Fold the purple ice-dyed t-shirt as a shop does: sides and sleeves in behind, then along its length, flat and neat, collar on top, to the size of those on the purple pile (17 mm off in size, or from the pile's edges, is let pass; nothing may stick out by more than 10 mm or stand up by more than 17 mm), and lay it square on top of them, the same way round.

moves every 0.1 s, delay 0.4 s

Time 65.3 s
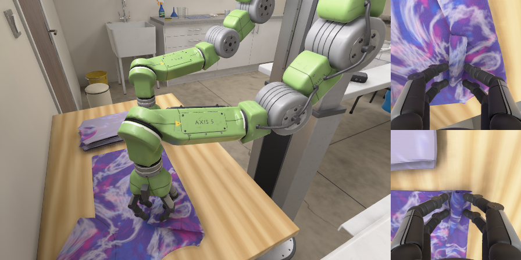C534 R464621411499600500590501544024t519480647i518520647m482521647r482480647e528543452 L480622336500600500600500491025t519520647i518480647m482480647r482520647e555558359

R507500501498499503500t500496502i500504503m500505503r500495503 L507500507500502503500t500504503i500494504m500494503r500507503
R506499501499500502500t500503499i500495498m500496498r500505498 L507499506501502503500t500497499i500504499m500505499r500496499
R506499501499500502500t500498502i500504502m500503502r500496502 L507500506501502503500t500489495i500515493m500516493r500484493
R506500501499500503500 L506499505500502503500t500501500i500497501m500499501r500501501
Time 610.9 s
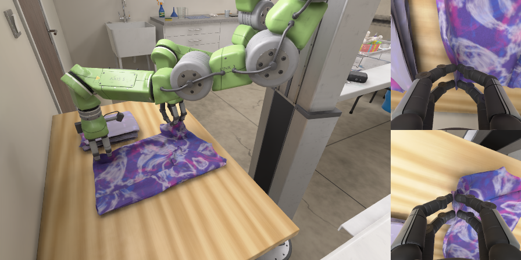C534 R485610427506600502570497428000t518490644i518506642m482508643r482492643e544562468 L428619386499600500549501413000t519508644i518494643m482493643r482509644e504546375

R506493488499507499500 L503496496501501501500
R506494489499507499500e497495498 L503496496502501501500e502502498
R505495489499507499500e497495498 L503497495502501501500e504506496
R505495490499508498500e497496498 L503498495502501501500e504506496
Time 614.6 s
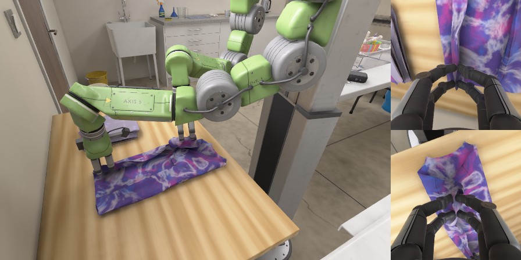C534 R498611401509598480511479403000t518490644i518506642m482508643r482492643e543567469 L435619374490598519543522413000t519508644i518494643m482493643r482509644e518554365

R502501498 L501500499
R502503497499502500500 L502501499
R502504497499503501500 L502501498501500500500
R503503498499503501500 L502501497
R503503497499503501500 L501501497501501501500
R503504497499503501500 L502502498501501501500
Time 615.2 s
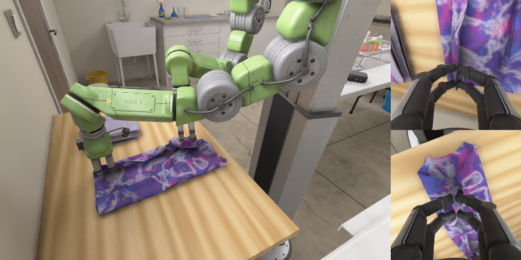C534 R498611400509598480510479403000t518490644i518506642m482508643r482492643e543568469 L435619374489597520543523413000t519508644i518494643m482493643r482509644e519554365

R502505497499503501500 L502502498
R502505497500503501500 L502501498501500500500
R502505497500504502500 L502501497
R502504497 L502502497
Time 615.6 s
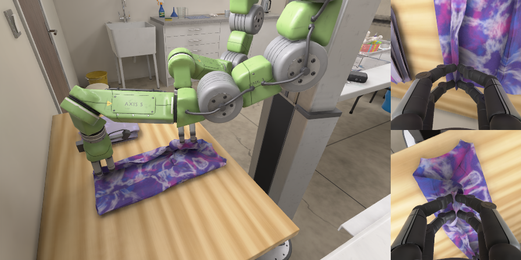C534 R499612399507597479507478403000t518490644i518506642m482508643r482492643e543568470 L435620373489597521543524413000t519508644i518494643m482493643r482509644e519554364

R502504498499503501500 L502502498
R502504497499503501500 L502501498501501501500
R503504497500503502500 L502501498
R502504497500502502500 L502501498
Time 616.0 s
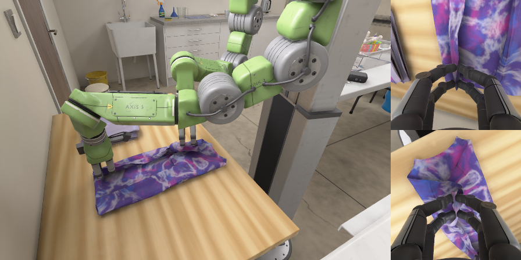C534 R499615398505597478502478403000t518490644i518506642m482508643r482492643e544569471 L436621372489597523542525413000t519508644i518494643m482493643r482509644e519555364

R502505497500502501500 L501501499
R502504497500502501500 L501501499
R502504497500502501500 L501501498
R502503498
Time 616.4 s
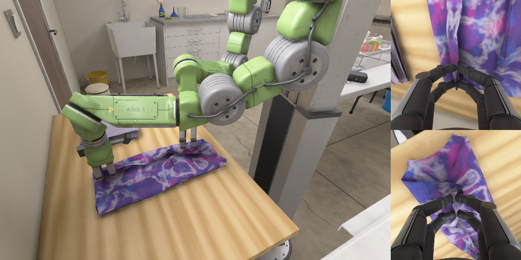C534 R500617396502597477499477403000t518490644i518506642m482508643r482492643e544570471 L436622371488596524541526413000t519508644i518494643m482493643r482509644e520555363

R502503498500501500500 L502500499501500501500
R502502498500501500500
hold
hold
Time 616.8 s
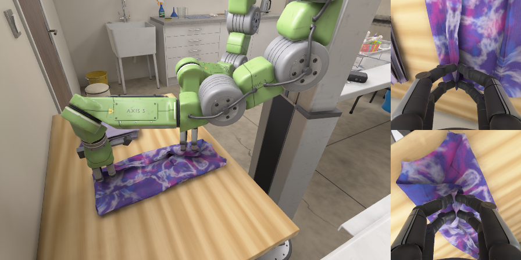C534 R500619395500597477497477403000t518490644i518506642m482508643r482492643e544570472 L436623370488596524541527413000t519508644i518494643m482493643r482509644e520555363

hold
hold
hold
hold
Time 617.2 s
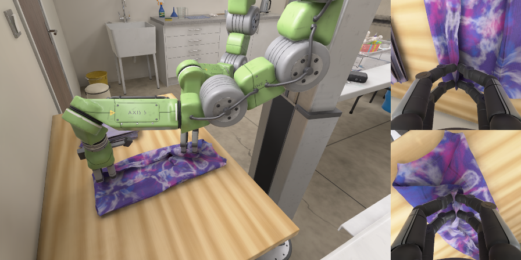C534 R501620394499597477496477403000t518490644i518506642m482508643r482492643e544570472 L436623370487596525541528413000t519508644i518494643m482493643r482509644e521556363

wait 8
R502500500500499500500
R502500500500498500500
R502500500500498500500
R502500499500498501500 L500499500
R503500499500497501500
R503500499500497500500 L500500500
R503500499500497500500
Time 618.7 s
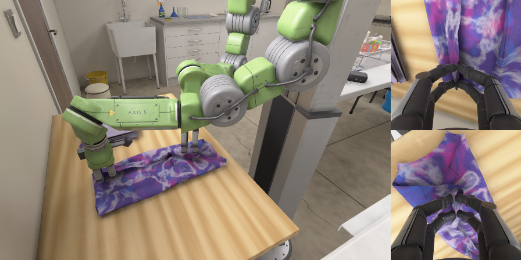C534 R501620394500597477497477403000t518490644i518506642m482508643r482492643e544570472 L436623370487596525541528413000t519508644i518494643m482493643r482509644e521556363

R502500499500498500500
R503500499500497500500 L500499499
R503500499500497500500
R503500499500497500500 L500499500
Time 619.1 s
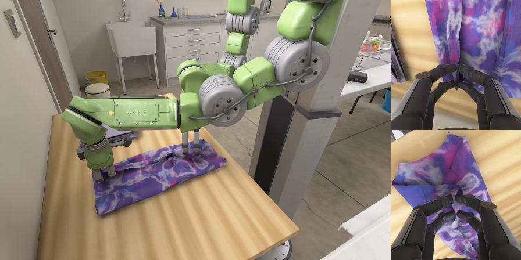C534 R502620394500597478501478403000t518490644i518506642m482508643r482492643e543570472 L436623370487596525541528413000t519508644i518494643m482493643r482509644e520556363

R503500499500497500500
R503500500500497500500
R503500500500498500500 L500499500
R502500499500498500500
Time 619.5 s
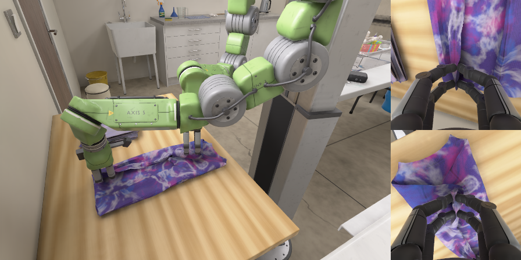C534 R503620393501597478505478403000t518490644i518506642m482508643r482492643e543570471 L436623369487596525541528413000t519508644i518494643m482493643r482509644e520555363

R502500499500498500500
R502500499500498500500 L500500500
R502500500500498500500
R502499500500498500500
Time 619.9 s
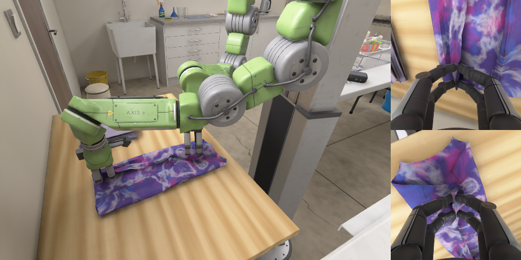C534 R503620393502597478509478403000t518490644i518506642m482508643r482492643e543570471 L436623369487596525541528413000t519508644i518494643m482493643r482509644e520555363

Ri500472482 L501499500
hold
R501500500
hold
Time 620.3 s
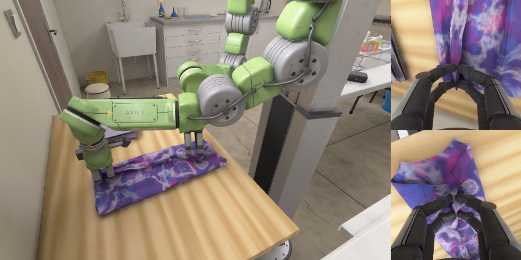C534 R504620393503598478512478403000t518490644i518506642m482508643r482492643e543570471 L435623369488596525541528413000t519508644i518494643m482493643r482509644e520555362

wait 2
L501500501
L502501501
Lt500479488r500469481
Lt500485492i500521488m500523487r500476487
Lt500498499i500504499m500505498r500493498
Lt500508502i500490503m500491502r500507502
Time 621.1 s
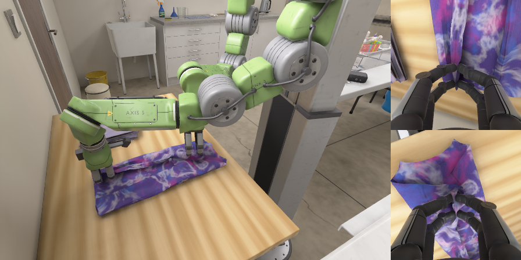C534 R504620392503598478512478403000t518490644i518506642m482508643r482492643e543570471 L435623369487596525541528413000t519508644i518494643m482493643r482509644e520555362

Lt500510502i500487504m500488503r500510503
L502499500t500510502i500485504m500487503r500511503
Lt500504501i500493502m500493502r500506502
Li500499500m500499500
Lt500501500i500499500m500499500r500502500
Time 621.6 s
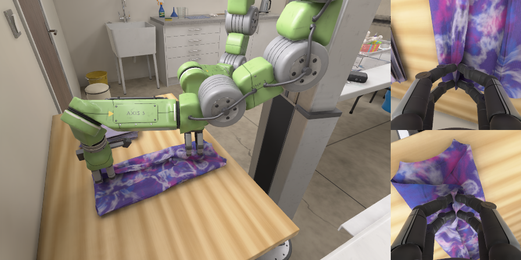C534 R504620392503598478512478403000t518490644i518506642m482508643r482492643e543570471 L436623369487596525541528413001t519510645i518494643m482492644r482509644e520556363

hold
L501499499t500502500i500497500m500498500r500502500
Lt500503500i500496500m500497500r500503500
L502498498i500498500
Lt500505500i500496500m500495500r500504500
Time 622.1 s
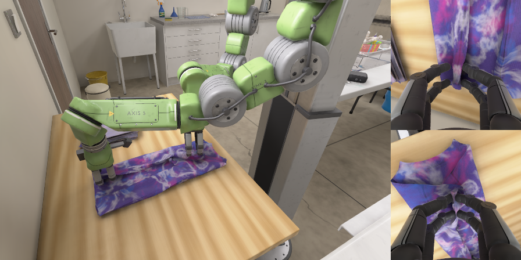C534 R504620392503598478512478403000t518490644i518506642m482508643r482492643e543570471 L436623369487596525541528413022t519519647i518481647m482481647r482519647e520556363

L502498498t500502500i500498500m500497500r500502500
Lt500504500i500495500m500495500r500505500
L501498499t500503500
hold
